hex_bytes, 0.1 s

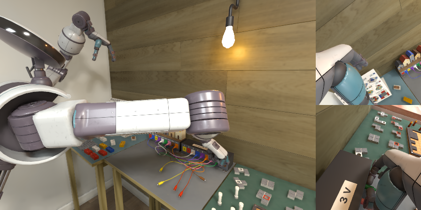R 332 538 820, 8 95 30, 69 16 -70, 0, tips 22 44 132, 31 70 136, 9 56 78. L -358 -77 1110, 0 100 0, -69 0 -73, 119, tips 21 14 152, 30 -130 154, 6 -130 154. Base. Camera 570, 0 22 98, 100 2 0

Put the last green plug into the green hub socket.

7C87FF7F47FF812802FDA7FD7DD803808815801800800800800800800800800800000800800800800800800800800800800800800
